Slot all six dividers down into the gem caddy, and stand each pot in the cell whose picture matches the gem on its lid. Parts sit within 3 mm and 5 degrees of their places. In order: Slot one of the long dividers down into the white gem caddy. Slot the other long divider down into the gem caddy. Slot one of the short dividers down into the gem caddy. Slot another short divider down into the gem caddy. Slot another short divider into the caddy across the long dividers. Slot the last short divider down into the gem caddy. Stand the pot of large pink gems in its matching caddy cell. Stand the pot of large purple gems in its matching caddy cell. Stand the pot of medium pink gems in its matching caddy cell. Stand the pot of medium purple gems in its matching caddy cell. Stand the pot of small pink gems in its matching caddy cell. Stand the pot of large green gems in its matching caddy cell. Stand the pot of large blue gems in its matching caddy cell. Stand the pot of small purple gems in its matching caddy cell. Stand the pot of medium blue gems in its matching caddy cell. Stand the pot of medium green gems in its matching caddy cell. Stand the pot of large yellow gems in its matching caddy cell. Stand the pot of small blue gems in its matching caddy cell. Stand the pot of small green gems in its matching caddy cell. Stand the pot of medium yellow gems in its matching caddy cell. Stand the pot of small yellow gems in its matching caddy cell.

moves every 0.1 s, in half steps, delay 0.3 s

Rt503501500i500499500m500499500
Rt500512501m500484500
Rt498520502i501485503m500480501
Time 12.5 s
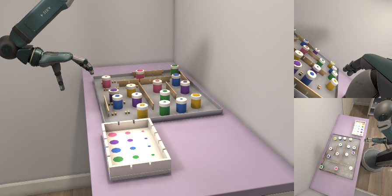C522 R437590516546588513587453513096t515488623i521606624m504606625e450494514

Rt498523501i502480504m499484502
Rt500519500i503480503m499481498
Ri501480501m500481497
Ri499480499m500482496
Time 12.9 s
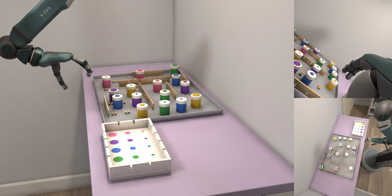C522 R437590516546588513587453513070t514506625i522593627m504588626e450494514

Ri498480498m501485498
Ri498481496m501486497
Ri498481494m501487497
Ri499484494m500486496
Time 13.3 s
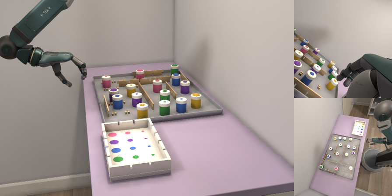C522 R437590516546588513587453513035t515517625i522568627m504567623e450494514

Ri499488494m500487495
Ri499493496m500490496
hold
B500500503
